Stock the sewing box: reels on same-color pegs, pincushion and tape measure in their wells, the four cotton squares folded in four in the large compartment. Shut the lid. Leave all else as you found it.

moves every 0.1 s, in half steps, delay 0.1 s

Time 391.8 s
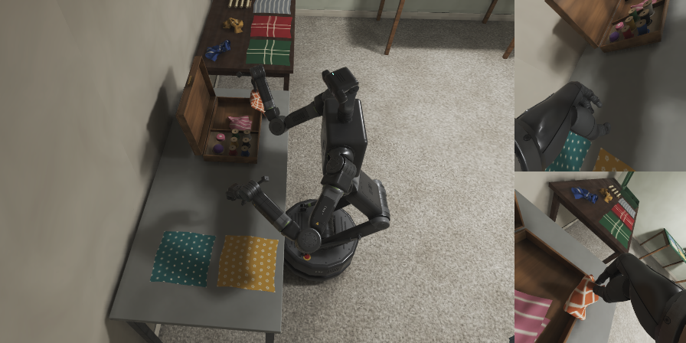C552 R492841672500600500500500600000t515540625i516553626m507545563r490543556l478542551e526842597 L474847481500600500566500425022t515479625i515428626m507456574r490460566l479461559e546820413

R474520502500500500500
R472516503
R472512503
R468510503
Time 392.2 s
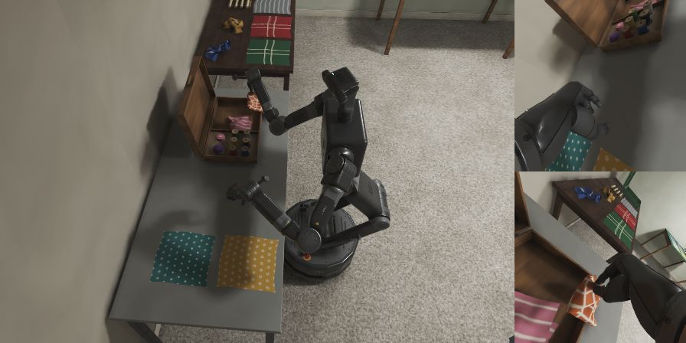C552 R486845672500600500500500600000t515540625i516553626m507545563r490543556l478542551e526841597 L474847481500600500566500425022t515479625i515428626m507456574r490460566l479461559e546820413

R468508503
R468508503
R468506503
R468506503
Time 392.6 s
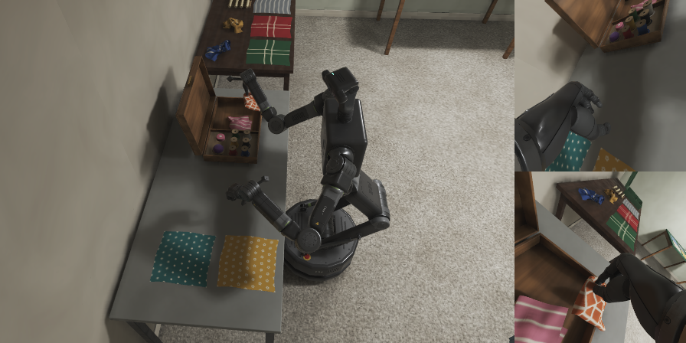C552 R478848672500600500500500600000t515540625i516553626m507545563r490543556l478542551e524839598 L474847481500600500566500425022t515479625i515428626m507456574r490460566l479461559e546820413

R468502503
R466502503
R466502503
R466500503
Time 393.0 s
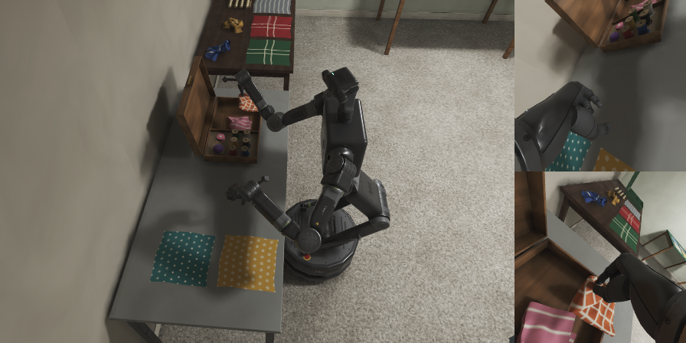C552 R471848673500600500500500600000t515540625i516553626m507545563r490543556l478542551e522836600 L474847481500600500566500425022t515479625i515428626m507456574r490460566l479461559e546820413

R466498503
R468500503
R472500503
R476500502
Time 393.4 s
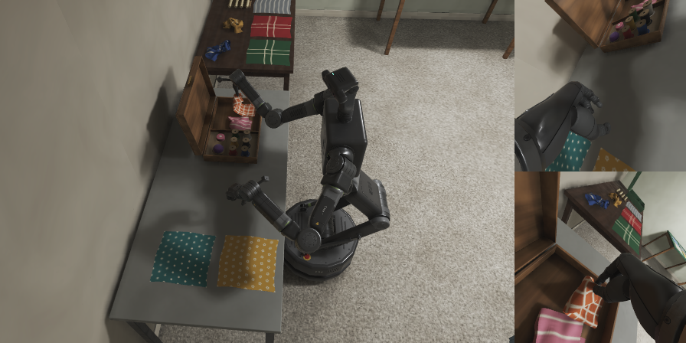C552 R464849673500600500500500600000t515540625i516553626m507545563r490543556l478542551e520831602 L474847481500600500566500425022t515479625i515428626m507456574r490460566l479461559e546820413

R484498502
R490498503
hold
hold
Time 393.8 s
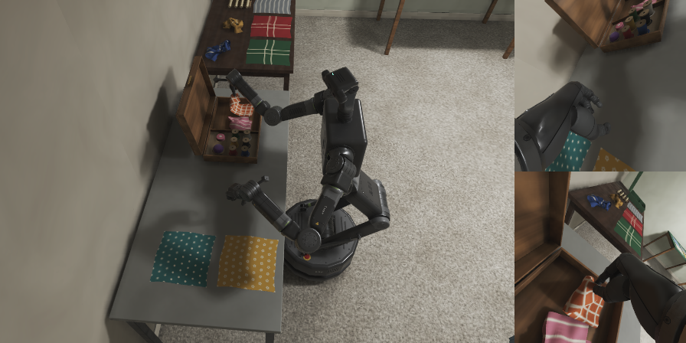C552 R461849674500600500500500600000t515540625i516553626m507545563r490543556l478542551e519829604 L474847481500600500566500425022t515479625i515428626m507456574r490460566l479461559e546820413

hold
hold
R498500500
R494500501
R488500501
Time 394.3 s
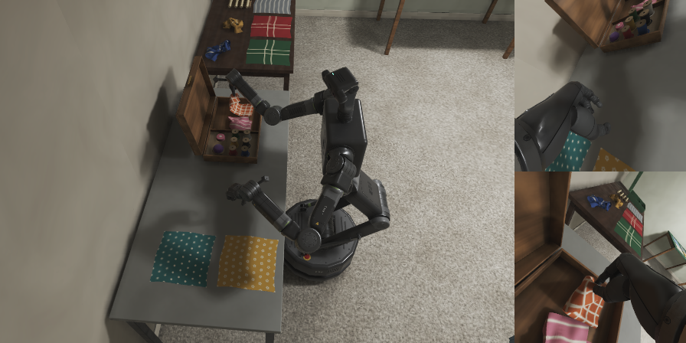C552 R460849674500600500500500600000t515540625i516553626m507545563r490543556l478542551e519829604 L474847481500600500566500425022t515479625i515428626m507456574r490460566l479461559e546820413

R484502504500502502500
R478504504
R472504505500502502500
R470504503498502502500
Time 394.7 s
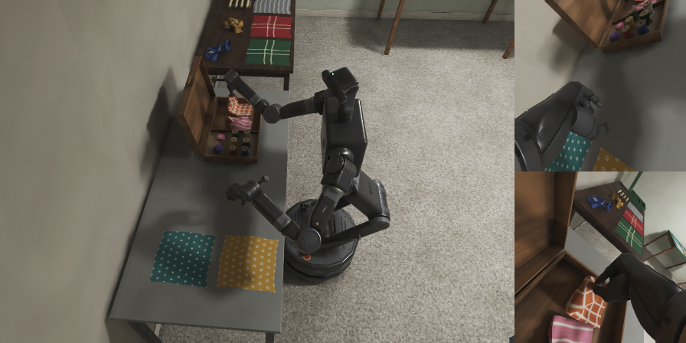C552 R456850674499600500501500600000t515540625i516553626m507545563r490543556l478542551e518825606 L474847481500600500566500425022t515479625i515428626m507456574r490460566l479461559e546820413

R472506503
R474506502500502504500
R472508503
R474510504500502504500
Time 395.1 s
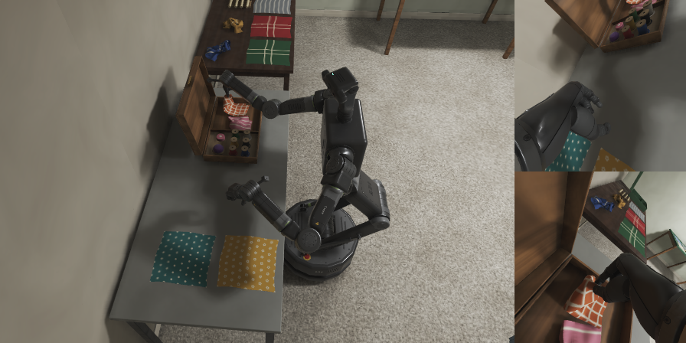C552 R449852675498600500502500600000t515540625i516553626m507545563r490543556l478542551e516820609 L474847481500600500566500425022t515479625i515428626m507456574r490460566l479461559e546820413

R474510504
R474512502500502504500
R478512504
R494518501
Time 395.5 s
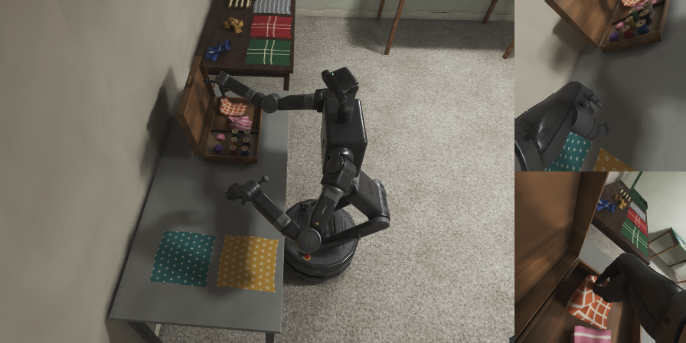C552 R443855675496600500504500600000t515540625i516553626m507545563r490543556l478542551e515813614 L474847481500600500566500425022t515479625i515428626m507456574r490460566l479461559e546820413

R510520501500500500500
R520522498498500498500
R524520498
R524520498500500496500
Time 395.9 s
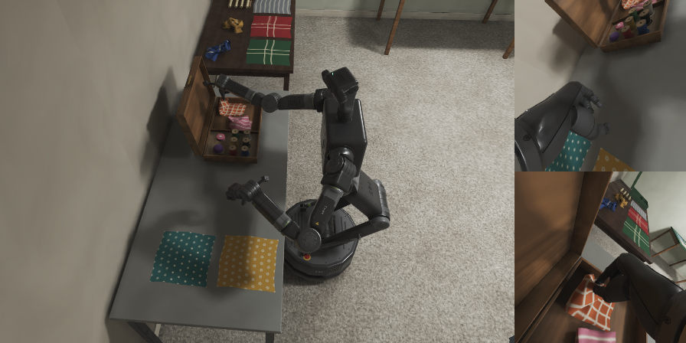C552 R445859675497600500504500600000t515540625i516553626m507545563r490543556l478542551e517818612 L474847481500600500566500425022t515479625i515428626m507456574r490460566l479461559e546820413

R524522498
R526520500
R528520499500500498500
R526518500
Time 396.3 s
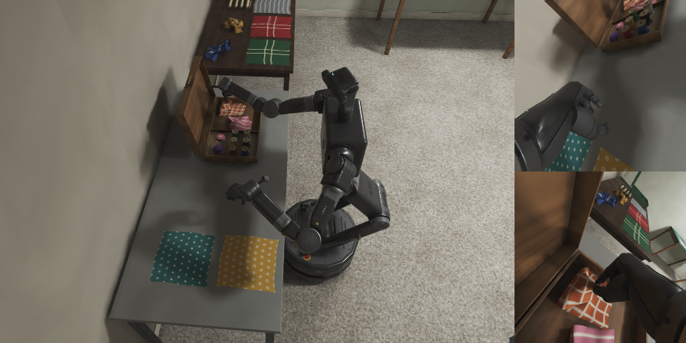C552 R450863675498600500504500600000t515540625i516553626m507545563r490543556l478542551e519826609 L474847481500600500566500425022t515479625i515428626m507456574r490460566l479461559e546820413

R524518500500500498500
R522516500
R520512500500500498500
R516508498
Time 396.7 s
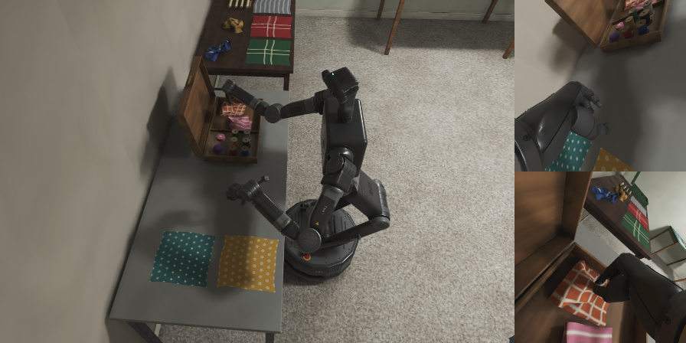C552 R455867675500600500504500600000t515540625i516553626m507545563r490543556l478542551e521831607 L474847481500600500566500425022t515479625i515428626m507456574r490460566l479461559e546820413

R510506499
hold
hold
hold
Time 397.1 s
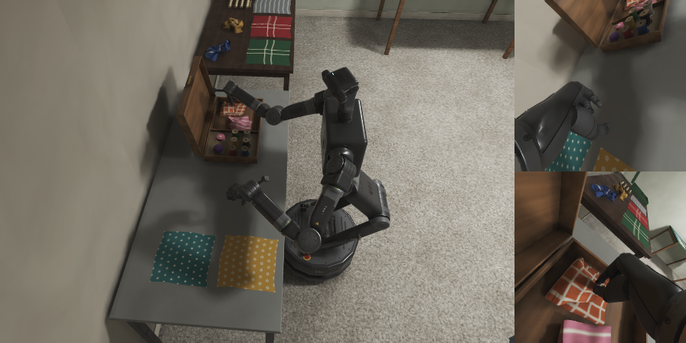C552 R456869674500600500504500600000t515540625i516553626m507545563r490543556l478542551e521832607 L474847481500600500566500425022t515479625i515428626m507456574r490460566l479461559e546820413

R504498502
R508498501500502500500
R512500499
R516500498500504500500
R522502500500504500500
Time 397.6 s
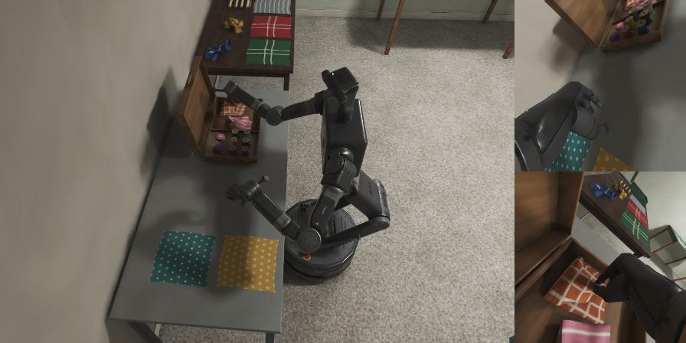C552 R458869674500600500505500600000t515540625i516553626m507545563r490543556l478542551e522834606 L474847481500600500566500425022t515479625i515428626m507456574r490460566l479461559e546820413

R524502500500504500500
R524502500500504500500
R524502500500506500500
R524502500500506500500
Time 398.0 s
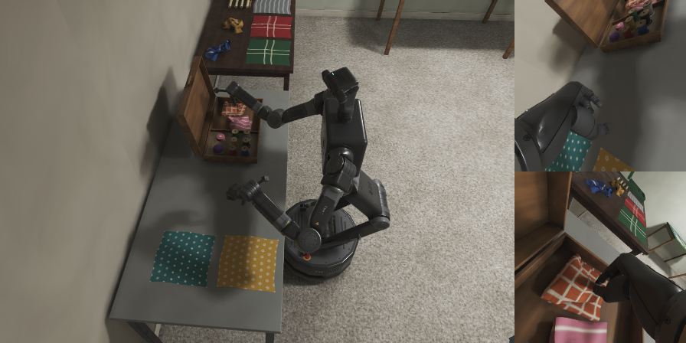C552 R462869674500600500508500600000t515540625i516553626m507545563r490543556l478542551e524837604 L474847481500600500566500425022t515479625i515428626m507456574r490460566l479461559e546820413

R522504500500504500500
R522508500500504500500
R520510500500506500500
R516510500
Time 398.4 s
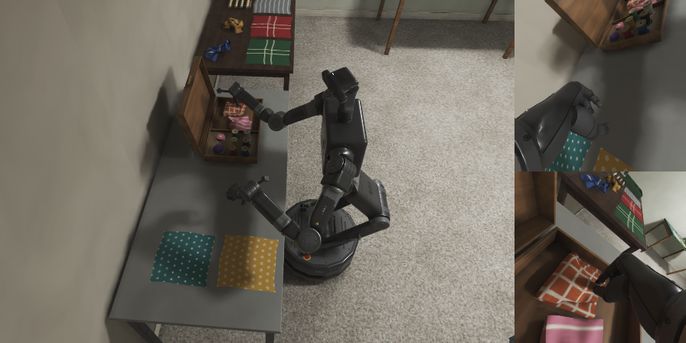C552 R467871674500600500512500599000t515540625i516553626m507545563r490543556l478542551e526840602 L474847481500600500566500425022t515479625i515428626m507456574r490460566l479461559e546820413

R512508501500504500500
R510506499
R508504499500502500500
hold
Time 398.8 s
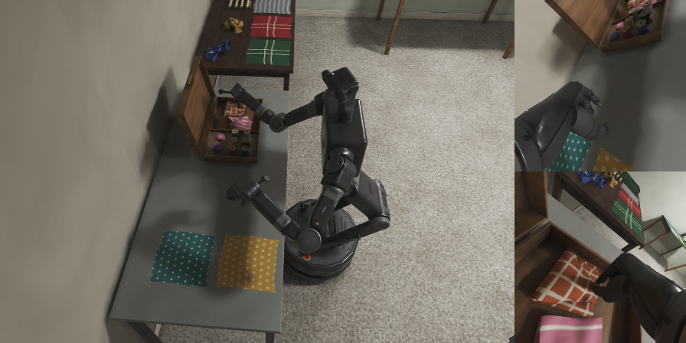C552 R469873674500600500514500599000t515540625i516553626m507545563r490543556l478542551e527842602 L474847481500600500566500425022t515479625i515428626m507456574r490460566l479461559e546820413

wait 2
R502500502
R502502502
R502506500
R502510500
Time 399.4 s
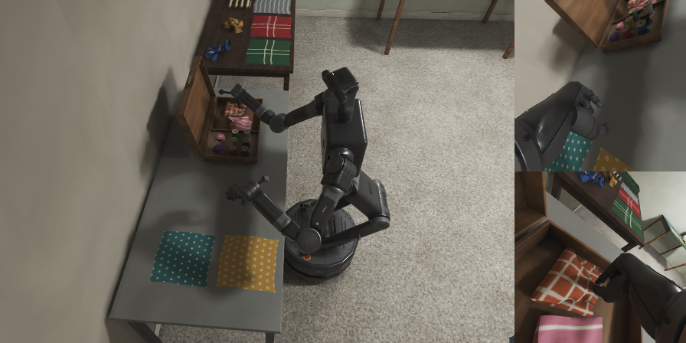C552 R469873674500600500514500599000t515540625i516553626m507545563r490543556l478542551e527842602 L474847481500600500566500425022t515479625i515428626m507456574r490460566l479461559e546820413

R502512500
R504514500
R504512500498500502500
R502510500
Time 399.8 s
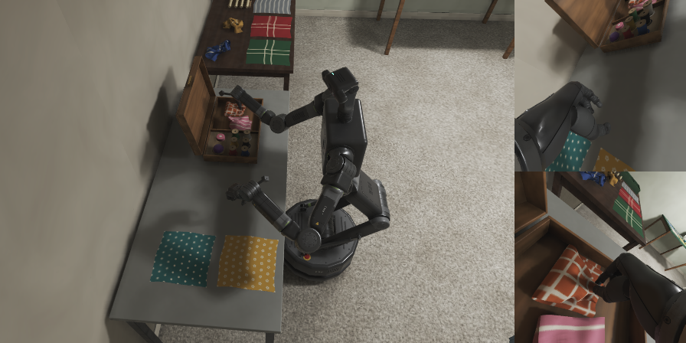C552 R469876674500600500514500599000t515540625i516553626m507545563r490543556l478542551e528843601 L474847481500600500566500425022t515479625i515428626m507456574r490460566l479461559e546820413

R502506502
hold
hold
hold
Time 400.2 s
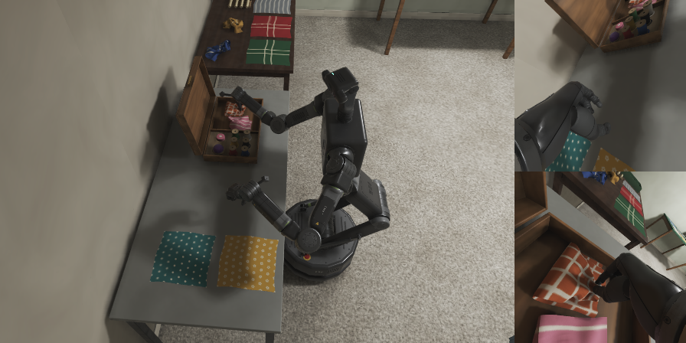C552 R469878674499600499514501599000t515540625i516553626m507545563r490543556l478542551e528843602 L474847481500600500566500425022t515479625i515428626m507456574r490460566l479461559e546820413

hold
R502500500
hold
R502502500
hold
R502502502
R502502502
R502502502
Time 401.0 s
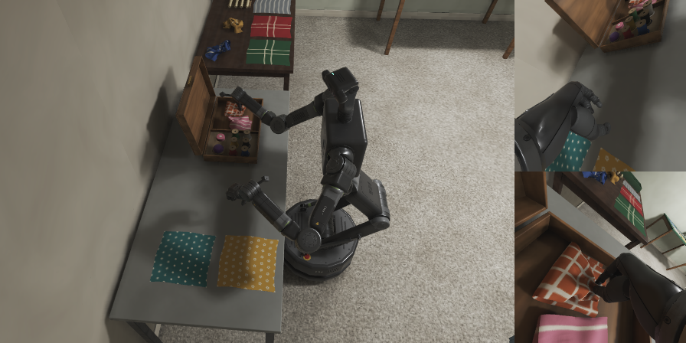C552 R469878674499600499514501599000t515540625i516553626m507545563r490543556l478542551e528844602 L474847481500600500566500425022t515479625i515428626m507456574r490460566l479461559e546820413

hold
R502502500
hold
hold
R502500502
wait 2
Ri506471485
Rt503520491i504480490m500499502r500499502l500499501
Rt501500498i501501498m500499506r500496504l501499503
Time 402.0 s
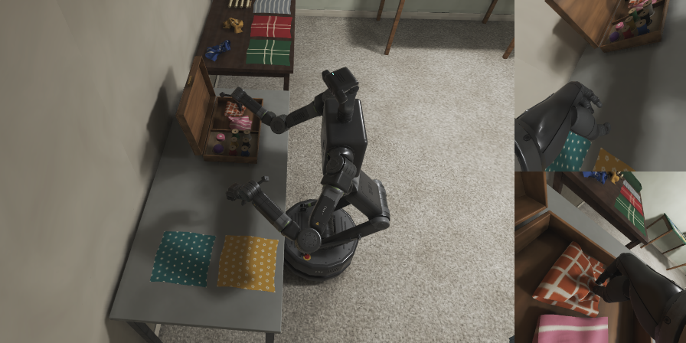C552 R469879674499600499514501599000t515540625i516554626m507545563r490543556l478541551e528844602 L474847481500600500566500425022t515479625i515428626m507456574r490460566l479461559e546820413

Rt500484500i498519501m500499510r500498508l500499505
Rt500480500i498519499r500499505l501499504
Rt500479501i499517500m499500505r500500503
Rt500485499i500508499r500500502l500500502
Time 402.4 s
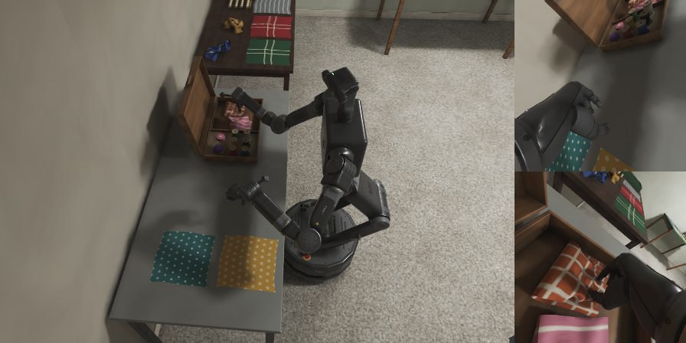C552 R469879674499600499514501599021t515522624i515572625m506544573r490540563l478540556e528844602 L474847481500600500566500425022t515479625i515428626m507456574r490460566l479461559e546820413

Rt500496500i500502500m500500501r500500502l500500502
Rt500502500i500499500m500500501r500500502
Rt500508500i500498500l501499502
R500500500t501512499i501493499m500500498r500500499l501499501
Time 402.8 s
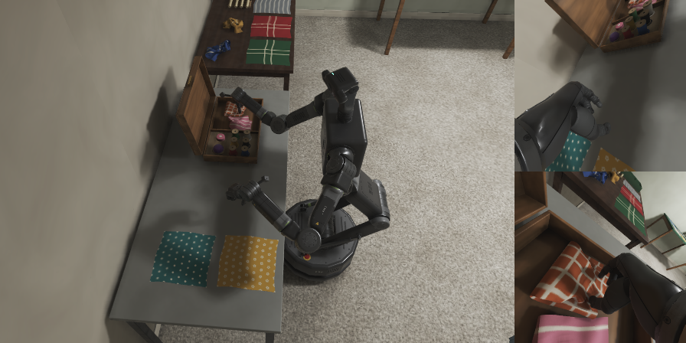C552 R469879674499600499514501599024t515520624i515574625m506544574r490540565l478540558e528844602 L474847481500600500566500425022t515479625i515428626m507456574r490460566l479461559e546820413

Rt501516497i501488497m500500497r500500497l501500498
R502502502i501489498m500500497
Rt500506499i500496499m500500497r500500497
R502502502t499499501i499501501m500500497r500500497l500500498
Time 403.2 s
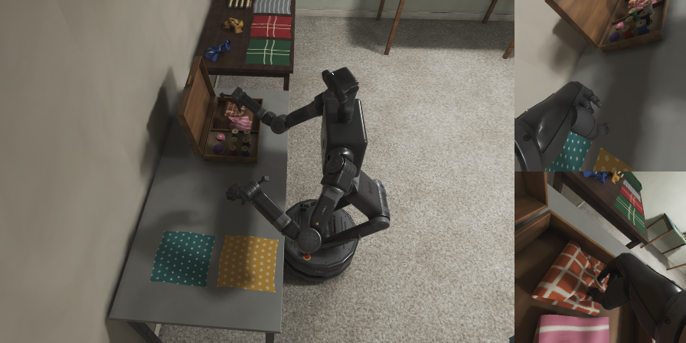C552 R469879674499600499514501599004t516534622i516563623m506544570r490540562l479540556e528844602 L474847481500600500566500425022t515479625i515428626m507456574r490460566l479461559e546820413

Rt499497502i499503502m500500497l500500498
R502502500m500500497r500501498l500501498
Rm500500499
Rm500500501r500501501l500500501
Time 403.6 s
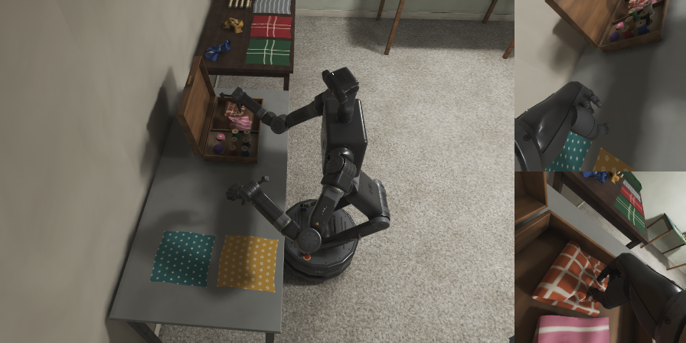C552 R469879674499600500514501599006t516533623i516564625m506544568r490541560l478540554e528844602 L474847481500600500566500425022t515479625i515428626m507456574r490460566l479461559e546820413

Rm500500502r500500502
Rm500500503r500500503l500499502
R502502500m500500503l501500502
Rt500497501r500500502l501500502
Ri499502500m500500502
Rl500500501
Rr500500501
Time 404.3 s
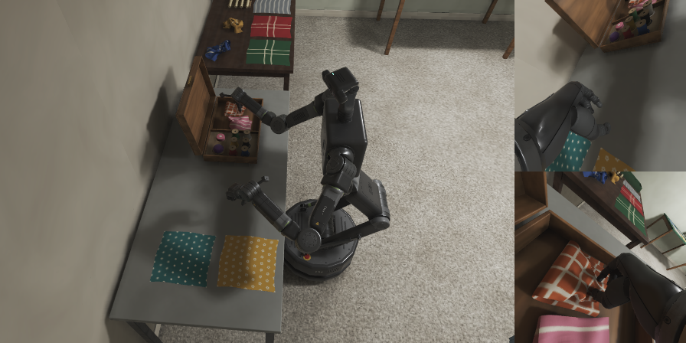C552 R469879674499600499514501599007t515532623i515566625m507543572r490541564l479540558e528844602 L474847481500600500566500425022t515479625i515428626m507456574r490460566l479461559e546820413

Rm500500501l500500501
hold
R502498502
R502496500
Rm500500501
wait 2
Rt500504499i501495499
Rt501514496i502486496m500500498r500500498l500500499
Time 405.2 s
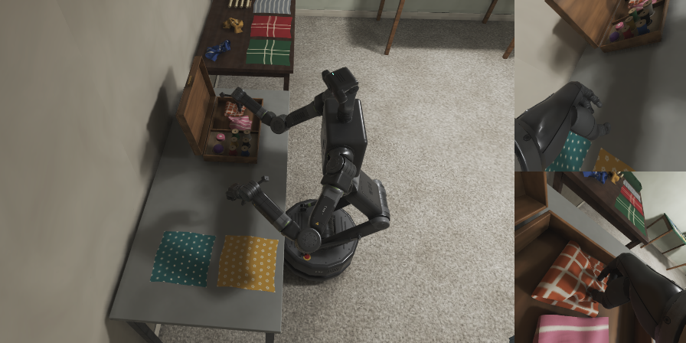C552 R469879674499600499514501599009t515531624i515566625m507543573r490541564l479540558e528844602 L474847481500600500566500425022t515479625i515428626m507456574r490460566l479461559e546820413

Rt502523492i504478493m500500497r500500497l500500498
Rt502522491i503479492m500500497
Rm500500497r500500497l501501498
Rt502518492i503481492m500500497r500500497l501501498
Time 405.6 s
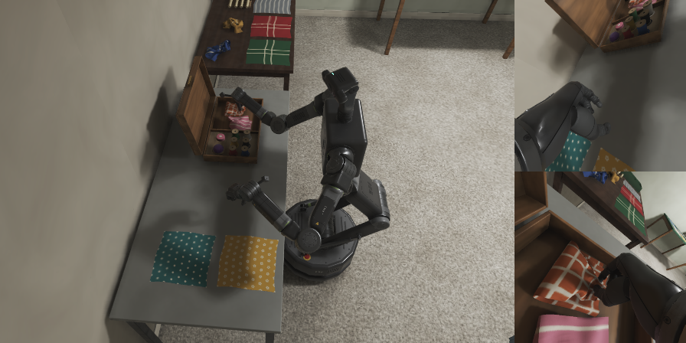C552 R469879674499600499514501599000t516541621i516557623m507543569r490541561l479540556e528844602 L474847481500600500566500425022t515479625i515428626m507456574r490460566l479461559e546820413

Rm500500497l501501498
Rt503519492i504480492m500500497r500501497l500500498
Ri504480491m500500497l500500498
Rt503520492i504479491m500500497r499501498l500500498
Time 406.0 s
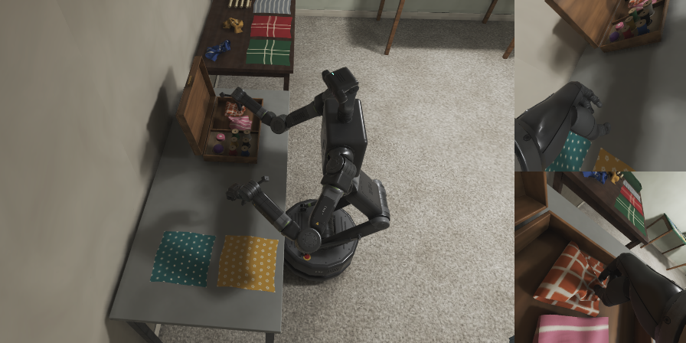C552 R469879674499600499514501599000t516541622i516557624m507543566r490541558l479541553e528844602 L474847481500600500566500425022t515479625i515428626m507456574r490460566l479461559e546820413

Rt503521491m500501498r499501498l500501498
R502498502i504478490m500501498
R502496502t503521490r500501499l500501499
R500490502i504477489m500501499
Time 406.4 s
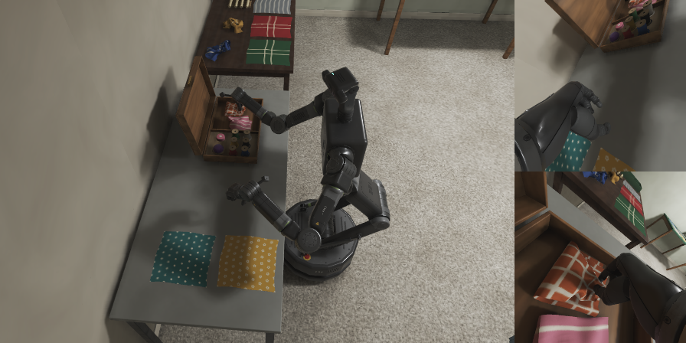C552 R469879674499600499514501599000t516542622i517557624m507544563r490542556l478542551e528844602 L474847481500600500566500425022t515479625i515428626m507456574r490460566l479461559e546820413

R500484500
R498476500
R498472500
R498468502
